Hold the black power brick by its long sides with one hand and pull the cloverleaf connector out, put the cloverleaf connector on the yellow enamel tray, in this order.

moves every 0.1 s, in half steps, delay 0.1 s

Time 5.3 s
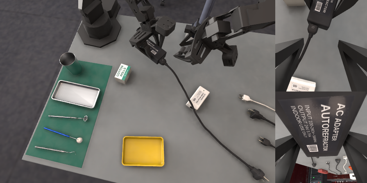C568 R513632340530590469566504575052 L530612333450583525548502588049

R521450503494472484500 L482500505
L488498503
hold
hold
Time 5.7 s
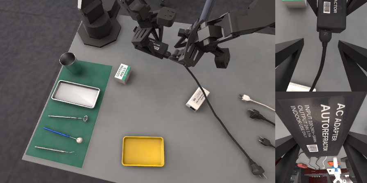C568 R515628342540588477548501588052 L527615333450583526547501588049

hold
hold
L493490515501498512500
L490492526501498518500
L489500530500498520500
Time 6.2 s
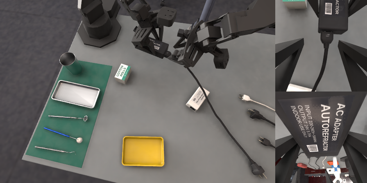C568 R515628343541588477548500588052 L526616334449582526547501588049

L490496528
L490494517
L492498508
L492502503
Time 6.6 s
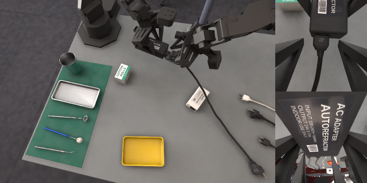C568 R515628343541588477548500588052 L524622338445580525546504589049

L494504504
L494500504
L496498505
hold
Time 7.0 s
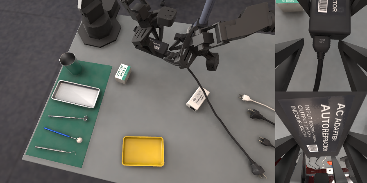C568 R515628343541588477548500588052 L524624337443578525546505589049

hold
L498490505501500503460
L498490505501500503460
L498488504501500503460
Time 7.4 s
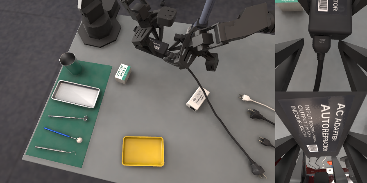C568 R515628343541588477548500588052 L524625338443578525545505589045

L498488504501500503460
hold
hold
hold
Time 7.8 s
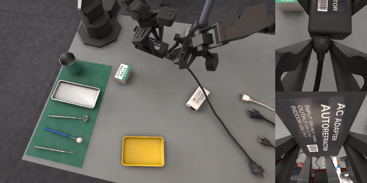C568 R515628343541588477548500588052 L524625338443578525545505589022

hold
R501474492496502494500 L501494474500496500500
R492480492497502497500 L505500445498492499500
R486484492498504499500 L509504421497488497500
R481490494500506500500 L513510398495484496500
R475492493502508501500 L514514379496480494500
R472496494503508503500 L519516364495478491500
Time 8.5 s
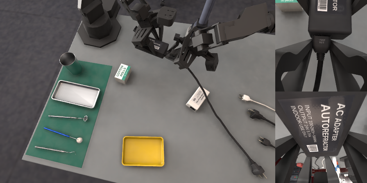C568 R515628343541588478547500588052 L524625338443578525546504589022

R469498495503510503500 L521518354
R470500498503508503500 L523518350495476491500
L518514357
R496486500 L508498423498486499500
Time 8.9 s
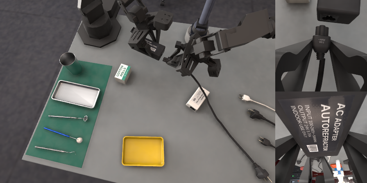C568 R511630342537590479551499586052 L526628327445581521541504591022

R499484497497500497500
L498492514
hold
hold
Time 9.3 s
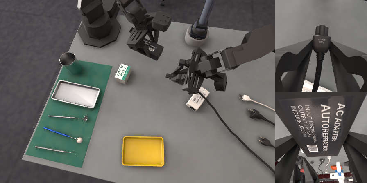C568 R510630342537591479551499586052 L527629317445582517535504593022

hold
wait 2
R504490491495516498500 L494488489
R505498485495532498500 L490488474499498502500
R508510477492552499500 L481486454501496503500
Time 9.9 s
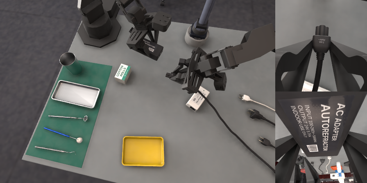C568 R510630342536591479553499585052 L527629317445582517536504593022

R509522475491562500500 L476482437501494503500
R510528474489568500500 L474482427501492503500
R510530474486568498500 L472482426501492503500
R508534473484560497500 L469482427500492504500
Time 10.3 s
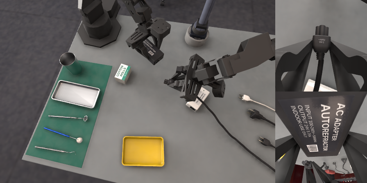C568 R511634339526590466580500560052 L525630309446582517534503594022

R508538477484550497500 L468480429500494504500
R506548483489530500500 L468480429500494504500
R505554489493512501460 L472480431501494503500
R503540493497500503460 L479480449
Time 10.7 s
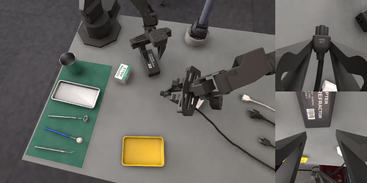C568 R512640336514587453596500529042 L521631298446582516531502595022

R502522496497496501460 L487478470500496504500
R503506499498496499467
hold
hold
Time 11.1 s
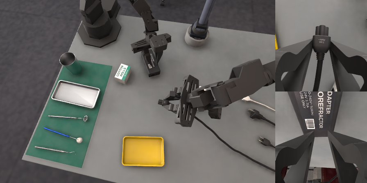C568 R512646335513587452596502529015 L520631292446583515529501596022

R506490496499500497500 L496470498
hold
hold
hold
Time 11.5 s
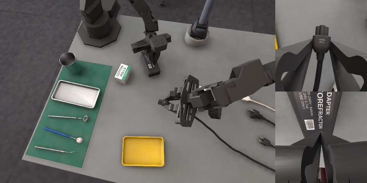C568 R512646335513587452596502529000 L520631292446583515529501596022

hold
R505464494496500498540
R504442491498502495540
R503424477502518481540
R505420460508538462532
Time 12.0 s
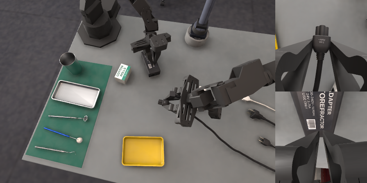C568 R511644335512587453595503530010 L520631292446583515529501596022

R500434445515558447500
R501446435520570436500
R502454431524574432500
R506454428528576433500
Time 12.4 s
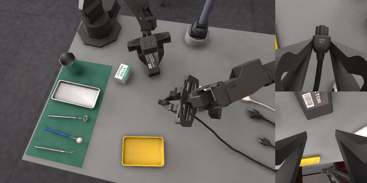C568 R510637329518588457598481503042 L520631292446583515529501596022

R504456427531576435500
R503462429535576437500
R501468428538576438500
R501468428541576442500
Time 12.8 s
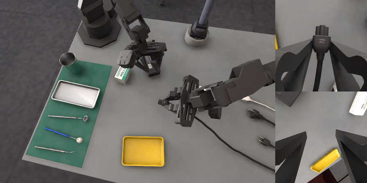C568 R510633319531587463578454457042 L520631292446583515529501596022

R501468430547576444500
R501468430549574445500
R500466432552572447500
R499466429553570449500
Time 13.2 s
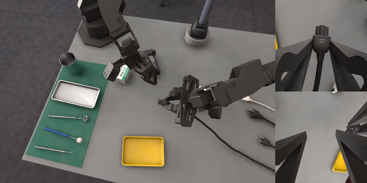C568 R509630309542585470535454419042 L520631292446583515529501596022

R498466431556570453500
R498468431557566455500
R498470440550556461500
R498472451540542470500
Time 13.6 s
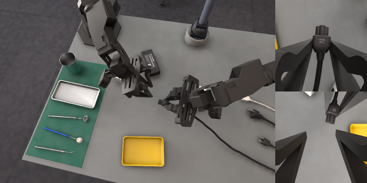C568 R508627299553582478489481402042 L520631292446583515529501596022

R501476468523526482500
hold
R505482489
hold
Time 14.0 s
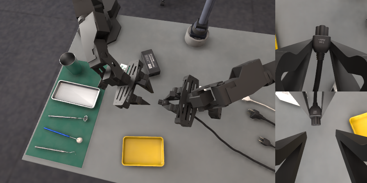C568 R507625294559579483469503405042 L520631292446583515529501596022

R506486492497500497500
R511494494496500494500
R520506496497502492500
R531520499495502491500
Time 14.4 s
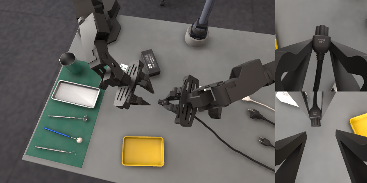C568 R508625293560578483469503405042 L520631292446583515529501596022

R540534505498502490495
R542536504
R538532499500500496497
R528524495499502497500
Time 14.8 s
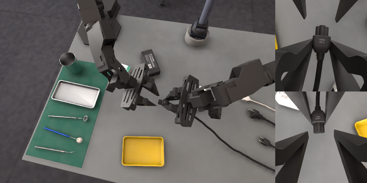C568 R514631294563576482468503405034 L520631292446583515529501596022

R522514495
R514504493
R509498495
hold
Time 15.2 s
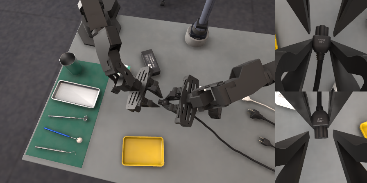C568 R516635294563576482468504405034 L520631292446583515529501596022

hold
R504492495497500497466
hold
hold
R502492496498500499500
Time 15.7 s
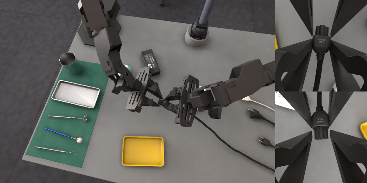C568 R517635293563575482468504405021 L520631292446583515529501596022

hold
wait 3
L496470498498500505524
hold
hold
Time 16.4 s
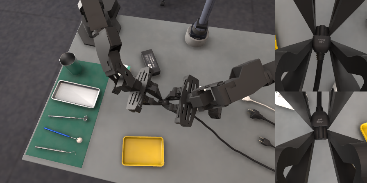C568 R517635293564575482468504405017 L520631292446583515529501596022

hold
hold
hold
L498458499
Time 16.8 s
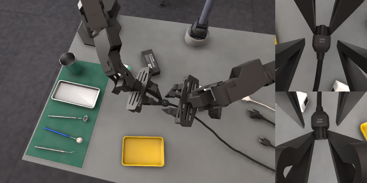C568 R517635293563575482468504405017 L520631292446583515529501596046

L502440496
L509410495
L515378491
R496490485498502499500 L532350488
R481490465497504501500 L556332483
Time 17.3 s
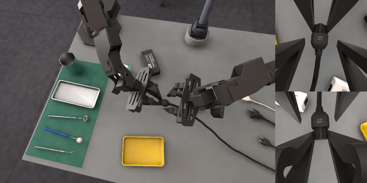C568 R517635293563575482468504405017 L521628292448584516529500596046

R463488435497506503500 L571340483
R444486405496510505500 L574366487
R432492388495512506500 L558400493
R429498385494512508500 L535430500499500508500
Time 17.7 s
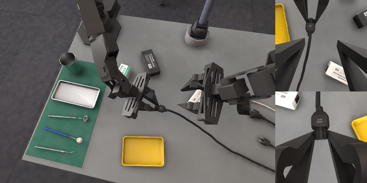C568 R512636287561577481466504406017 L530610290446583515529501596046

R430508388492510508500
R435514390492510508500
R442516400493508506500
R453512413495508506500
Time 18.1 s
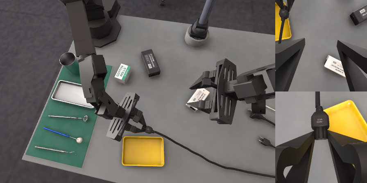C568 R501639269556579476460501408017 L534606290447583515529501596046

R467502437 L505456502
R482492461
hold
R499482487
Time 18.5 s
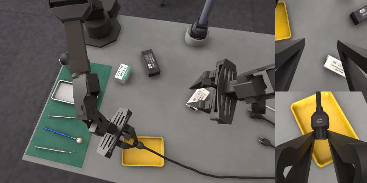C568 R495643259553581474457499410017 L534606290447583515529501596046

hold
R501488487
R504502486494502499500
R505520485
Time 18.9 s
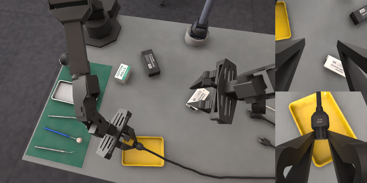C568 R495644258553581474457499410017 L534606290447583515529501596046

R507534484491500500500
R509546489
R508546492
R506538496
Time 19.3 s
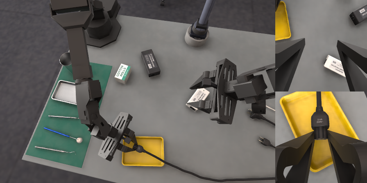C568 R495650257552581472457496410017 L534606290447583515529501596046

R506528496
R503518497
hold
hold
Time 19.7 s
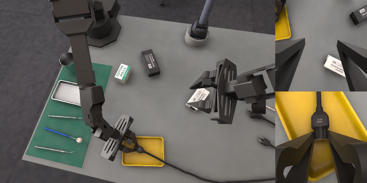C568 R495656256552581472457496410017 L534606290447583515529501596046

hold
R503500499500500500520
hold
hold
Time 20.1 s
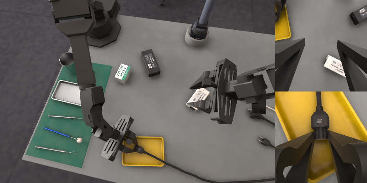C568 R495656256552580471456496410021 L534606290447583515529501596046

hold
R507498503
R504482506
R500462509
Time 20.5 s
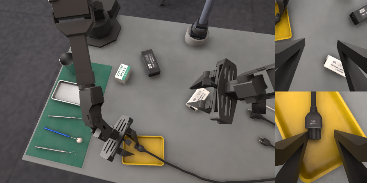C568 R495656256552580471455497411037 L534606290447583515529501596046

R492434512
R485402515
R470370517
R457358522
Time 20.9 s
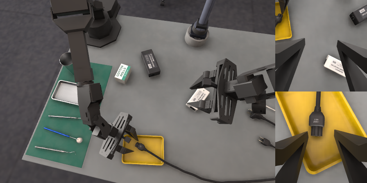C568 R494652259552581474457499410037 L534606290447583515529501596046

R454372525
R461394524
R475422517
hold
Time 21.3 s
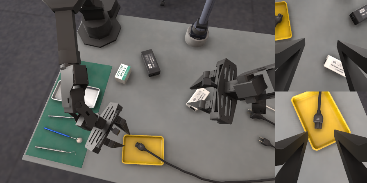C568 R487637263552581473457498410037 L534606290447583515529501596046

hold
hold
hold
hold
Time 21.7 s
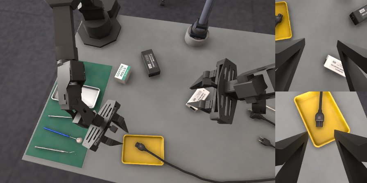C568 R486636264552581474457499410037 L534606290447583515529501596046

hold
hold
hold
hold
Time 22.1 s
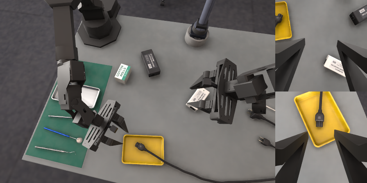C568 R486636264552581474457499410037 L534606290447583515529501596046

hold
hold
hold
hold
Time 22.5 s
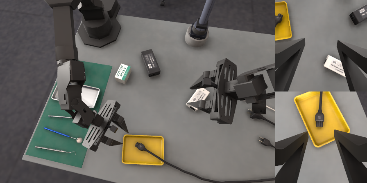C568 R486636264552581474457499410037 L534606290447583515529501596046

done
